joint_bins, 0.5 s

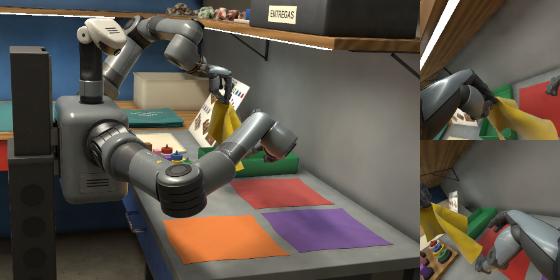R joints 26 84 -12 123 130 -47 31, 493 -130 149, -32 79 -53, 93 38 1, 78, tips 17 -1 123, 28 94 125, 6 94 125, -13 40 67. L joints 137 56 -85 110 -96 100 -82, 448 14 278, 32 12 -94, -87 -35 -34, 0, tips 14 -45 119, 23 -47 123, 6 -59 121, -14 -43 56. Torso joints 459. Base. Camera -149 -1466 549, 34 91 -24, 94 -34 5

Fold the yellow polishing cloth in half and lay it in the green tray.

128 128 128 128 128 128 128 208 128 128 128 128 128 128 128 128 128 128 128 128 128 128 128 128 128 128 128 0 128 128 128 128 128 128 128 128 128 128 128 128 128 128 128 128
